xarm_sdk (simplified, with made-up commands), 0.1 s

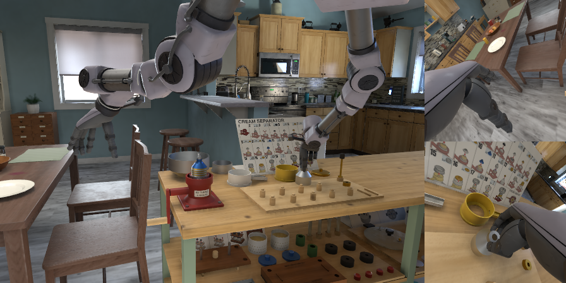R 183 -728 886, 0 0 -100, 25 -97 0, 23, tips 15 28 124, 22 66 125, 5 67 125, -11 40 59, -27 37 55. L 641 -27 1046, 0 0 -100, -100 0 0, 96, tips 15 12 123, 26 -105 124, 5 -106 125, -16 -106 122, -40 -102 103. Base. Camera -34 564 1241, 45 -87 -19, -89 -46 0
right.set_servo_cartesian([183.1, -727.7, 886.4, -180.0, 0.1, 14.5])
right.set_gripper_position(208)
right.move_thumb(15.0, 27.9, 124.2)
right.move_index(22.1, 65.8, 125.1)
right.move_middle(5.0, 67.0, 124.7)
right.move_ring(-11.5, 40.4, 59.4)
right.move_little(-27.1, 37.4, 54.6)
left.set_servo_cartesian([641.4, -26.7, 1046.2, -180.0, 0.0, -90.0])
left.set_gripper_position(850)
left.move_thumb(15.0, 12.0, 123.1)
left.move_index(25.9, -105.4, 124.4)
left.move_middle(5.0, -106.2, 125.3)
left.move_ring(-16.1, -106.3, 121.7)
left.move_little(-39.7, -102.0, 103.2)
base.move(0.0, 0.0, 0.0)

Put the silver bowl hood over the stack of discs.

right.set_servo_cartesian([188.8, -721.9, 912.4, -180.0, 0.0, 14.6])
right.set_gripper_position(76)
right.move_thumb(16.2, 41.2, 120.9)
right.move_index(21.2, 58.4, 123.2)
right.move_middle(5.0, 61.3, 122.7)
right.move_ring(-11.5, 41.5, 57.2)
right.move_little(-27.1, 38.0, 52.9)
left.set_servo_cartesian([641.2, -27.1, 1046.0, -180.0, 0.0, -90.0])
base.move(0.1, -0.1, 0.0)
